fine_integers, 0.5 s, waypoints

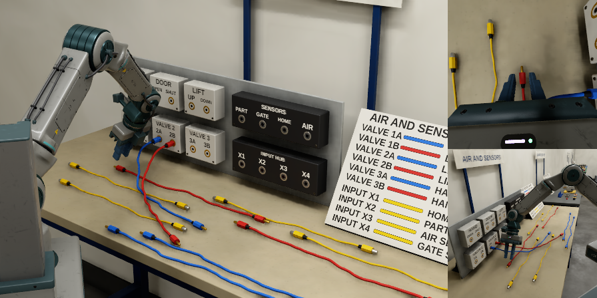R 622 -267 56, 40 30 -87, 62 -79 1, 25. Base. Camera -1398 -139 847, 91 -19 -36, -21 -98 -1
62206,-26728,5594,-27352,-9472,-7310,2453,0,0,0

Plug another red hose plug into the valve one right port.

62123,-26744,1495,-27402,-9356,-7314,2453,-8,0,0
